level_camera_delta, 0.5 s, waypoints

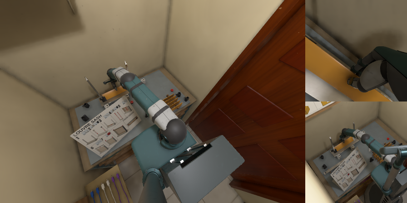R -372 824 639, 13 94 -32, -49 34 80, 1, tips 16 38 124, 25 53 126, 6 54 126. Base. Camera 1695, 0 86 51, 100 0 0

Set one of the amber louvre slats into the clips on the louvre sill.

R500500500500500500518t500490500i499512500m500511499 B500500500
